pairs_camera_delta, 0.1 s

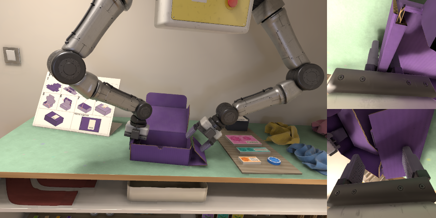R 136 137 932, -68 69 25, 73 67 15, 76. L -127 161 957, -20 93 29, 98 21 0, 14. Base. Camera 466, 7 -95 -29

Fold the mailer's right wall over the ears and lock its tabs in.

R: position x=-24 y=-5 z=+0 rotation rx=-0.1 ry=+1.0 rz=-3.4 grip=-19 | L: position x=-2 y=+3 z=+0 rotation rx=-0.1 ry=-0.6 rz=+2.6 grip=-8 | base forward=+0 left=+0 turn_left=+0.0
